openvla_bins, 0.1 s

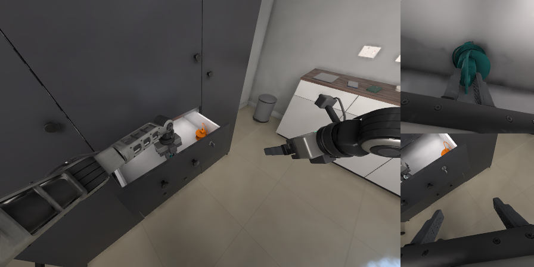R 244 39 409, -20 19 96, 94 -22 25, 94. L -138 121 683, 3 76 65, 76 -44 48, 24. Base. Head 6 42. Camera 624, 0 -74 -67

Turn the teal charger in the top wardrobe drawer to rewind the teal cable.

128 128 128 128 128 128 218 129 129 127 126 128 126 0 128 128 128 128 128
